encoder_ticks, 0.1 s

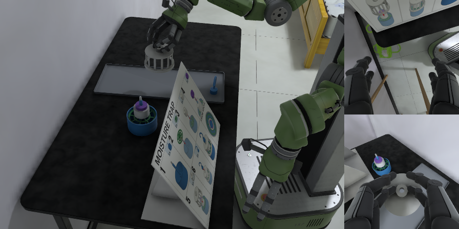R joints 4 -16 47 85 55 -88 81, 601 -118 202, 64 42 -64, 55 -83 0, 20, tips 18 -18 146, 18 18 147, -18 20 147, -18 -20 147. L joints 42 -14 47 81 132 138 142, 395 454 114, 14 2 -99, -57 -81 -9, 126, tips 18 74 147, 18 -74 147, -18 -74 147, -18 74 147. Torso joints 707. Base. Camera 684 889 823, -10 -72 -69, -99 13 1
2098,1862,2580,3014,2677,1044,2965,20,18,-18,146,18,18,147,-18,20,147,-18,-20,147,2527,1891,2588,2967,3552,3619,3659,126,18,74,147,18,-74,147,-18,-74,147,-18,74,147,707,0,0,2048

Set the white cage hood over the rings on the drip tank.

2091,1952,2601,2928,2801,932,2921,20,18,-18,147,18,18,147,-18,12,145,-18,-12,145,2527,1891,2588,2968,3552,3619,3658,126,18,74,147,18,-74,147,-18,-74,147,-18,74,147,707,0,0,2048
